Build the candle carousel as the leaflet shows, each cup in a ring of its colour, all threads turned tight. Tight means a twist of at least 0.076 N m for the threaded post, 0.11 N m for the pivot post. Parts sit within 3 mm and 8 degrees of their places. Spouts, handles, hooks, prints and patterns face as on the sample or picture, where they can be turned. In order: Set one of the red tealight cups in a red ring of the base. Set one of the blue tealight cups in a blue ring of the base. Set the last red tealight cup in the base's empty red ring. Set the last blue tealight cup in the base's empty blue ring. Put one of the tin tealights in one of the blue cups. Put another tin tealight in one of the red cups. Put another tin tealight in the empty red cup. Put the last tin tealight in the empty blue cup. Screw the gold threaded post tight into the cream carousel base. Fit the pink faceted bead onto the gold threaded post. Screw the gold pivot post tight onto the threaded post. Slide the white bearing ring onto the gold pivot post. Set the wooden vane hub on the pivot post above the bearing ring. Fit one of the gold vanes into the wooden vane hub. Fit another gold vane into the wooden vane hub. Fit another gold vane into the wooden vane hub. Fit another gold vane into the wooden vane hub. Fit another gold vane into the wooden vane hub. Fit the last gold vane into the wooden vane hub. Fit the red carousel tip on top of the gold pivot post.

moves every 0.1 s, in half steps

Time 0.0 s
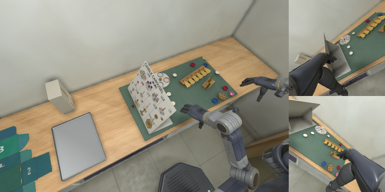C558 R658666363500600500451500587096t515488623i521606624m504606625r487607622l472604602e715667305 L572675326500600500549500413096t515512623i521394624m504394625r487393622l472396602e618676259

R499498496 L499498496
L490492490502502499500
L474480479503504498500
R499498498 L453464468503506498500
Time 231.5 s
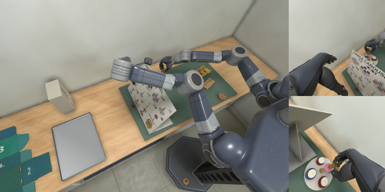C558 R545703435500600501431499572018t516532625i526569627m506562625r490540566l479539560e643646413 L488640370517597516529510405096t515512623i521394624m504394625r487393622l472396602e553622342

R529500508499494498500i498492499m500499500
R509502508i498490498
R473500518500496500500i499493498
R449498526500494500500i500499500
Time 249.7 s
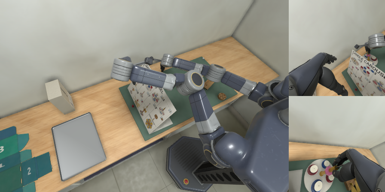C558 R541704435500600501519499598009t513533624i524557625m506556625r490543556l478542551e613662393 L488640370517597515528510405096t515512623i521394624m504394625r487393622l472396602e554622342

Rt500498500i500502500m500502500
Rt500497500i500503500m500503500
Rt500497500i500504500m500504500
Rt501497500i500505500m500506500r500499502l500499501
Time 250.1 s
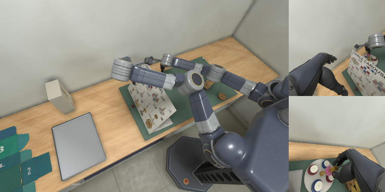C558 R541704435500600500519500598016t512529624i524561625m506560625r490543556l478542551e613662393 L488640370517597516528510405096t515512623i521394624m504394625r487393622l472396602e554622342

R503500498t502499500i500504500r500498506l501498505
Rr500499504l500498504
Rm501501500r501497504l501499506
Rt501501500r500498504
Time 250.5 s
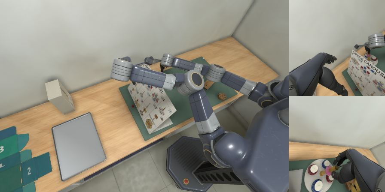C558 R541704435500600500519500598020t514529624i524564625m506564625r490540561l478540556e613662393 L488640370517597516528510405096t515512623i521394624m504394625r487393622l472396602e554622342

R503498498500494500500l501499504
R503498498500482500500r500500502l500500502
R504500499500454500500r500500502l500500501e545520536
R504500502500422500500r500501501
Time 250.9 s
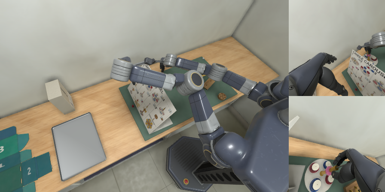C558 R541704434501600500493500600020t515529624i524564625m507564625r490539565l478539559e618665397 L488640370517597516528510405096t515512623i521394624m504394625r487393622l472396602e554622342

R506500501498404501500r500501501
R504498499498396501500r500501501e580526543
R503496498500398500500
R502496499500404500500e548508521
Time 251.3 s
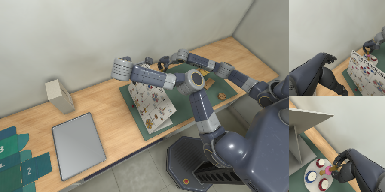C558 R541704434501600500426501567020t515529624i524564625m507564625r490540566l479539559e635671406 L488640370517597516528510405096t515512623i521394624m504394625r487393622l472396602e554621342

R502498499498408501500
R500498500498410501500e509494506
R500498500498412501500
R503498500500418503500
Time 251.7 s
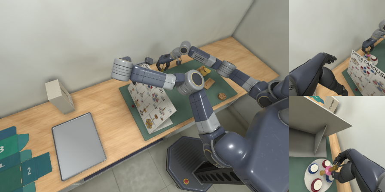C558 R541704435501600500400501507020t515529624i524564625m507564625r490540566l479539559e638670408 L488640370517597515528510405096t515512623i521394624m504394625r487393622l472396602e554622342

R502498499501426502500
R502498499500432500500
R502498496500454500500
hold
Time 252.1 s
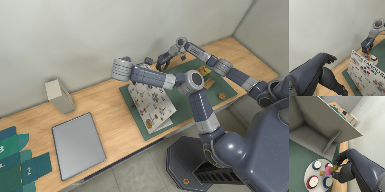C558 R541704435501600500406500466020t515529624i524564625m507564625r490540566l479539559e628663405 L488640370517597516528510405096t515512623i521394624m504394625r487393622l472396602e554622342

hold
hold
R503498498500500500500
hold
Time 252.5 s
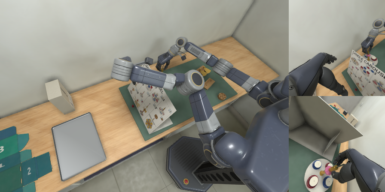C558 R541704435501600500406500466020t515529624i524564625m507564625r490540566l479539559e628663405 L488640370517597516528510405096t515512623i521394624m504394625r487393622l472396602e554622342

Rt500505500i500495500m500495500
hold
Rt500505500i500494500m500495500
Rt500500499i499494500m500495500
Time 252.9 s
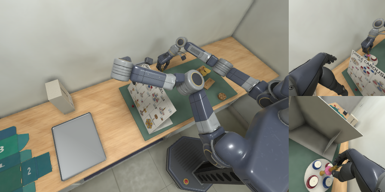C558 R541704435501600500406501466012t515532625i524559626m507559625r490540566l479539559e628663404 L488640370517597516528510405096t515512623i521394624m504394625r487393622l472396602e554622342

Rt500499500i499496500m500495500
R503500498t500503499i499498499m500499499
Rt501510498i499497499m499499499r500500499
Rt502516496i499495498m499497498r500500497l500500497
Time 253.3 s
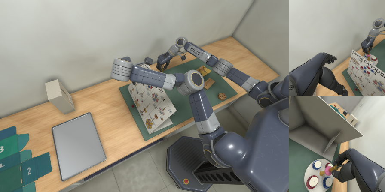C558 R541704435501600500406501466010t515533624i524558626m506558625r490540565l479539559e627663404 L488640370517597516528510405096t515512623i521394624m504394625r487393622l472396602e554622342

Rt502517495i499492497m499494497l501500497
Rr500500497
R502498496500504500500t501515495i498491496m500494497r500500497l501501498
R502498496501512502500i498491497l501501498
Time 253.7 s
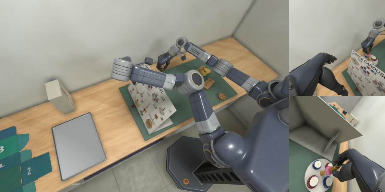C558 R541704435501600500405501467008t515534624i524558626m506557625r490540562l479540556e628663405 L488640370517597515528510405096t515512623i521394624m504394625r487393622l472396602e554622342

R502498499501528502500r500500497l500500498
R502498499500556500500r500500497l500500498e542526516
R503500498500578500500e543538510
R502500496500588500500t503515495r500501497l500501498e520554490
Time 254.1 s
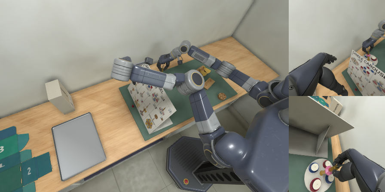C558 R541704435500600500401500514008t513534624i525557626m506557625r490540559l479540553e637670407 L488640370517597516528510405096t515512623i521394624m504394625r487393622l472396602e554621342

R500500497500594500500e487560470
R500498497500600500500e469542466
R500498497500604500500m500494498r499501499l500501499
R500500497500606500500
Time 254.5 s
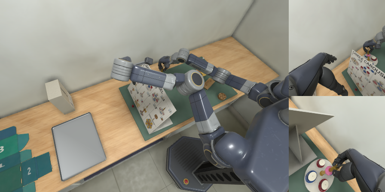C558 R541704435500600500438500578008t513534624i525557626m506557625r490541557l478541552e633679401 L488640370517597515528510405096t515512623i521394624m504394625r487393622l472396602e554622342

R502498499502606499500
R502498499500604497500t504515496r500502499
R500498500500598497500
R502498499502580499500
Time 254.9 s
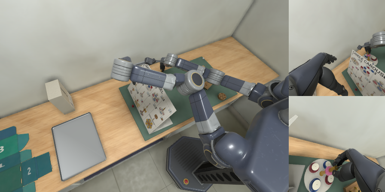C558 R541704435500600500508500600008t513534625i524556625m506557625r490543556l478542551e617671393 L488640370517597516528510405096t515512623i521394624m504394625r487393622l472396602e554622342

R503498498500544500500
Rt506516495
hold
hold
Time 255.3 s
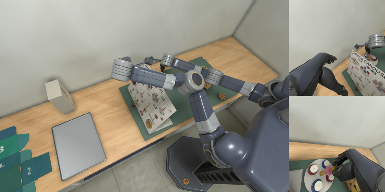C558 R541704435500600500520500598008t513534625i524556626m506557625r490543556l478542551e612667389 L488640370517597516528510405096t515512623i521394624m504394625r487393622l472396602e554622342

Rt503510497i499495498m500497498
Rt500502500i500499500m500499500
R502500499t500499500i500501500m500501500
Rt500498500i500503500m500503500
Rt500497500i500504500m500504500
Rt501495500i500507500m500506500r500499501l500499501
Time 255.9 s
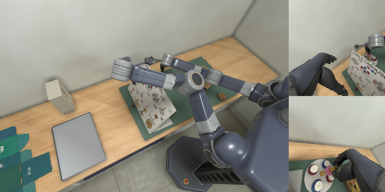C558 R541704435500600500519500598014t513531625i525559626m506560625r490543556l478542551e611667389 L488640370517597516528510405096t515512623i521394624m504394625r487393622l472396602e554622342

Rt502497500i499505500r500499502l500500503
Rt502499500r500498506l500499504
Rt501501499r500499504
Rr500499507l501498505
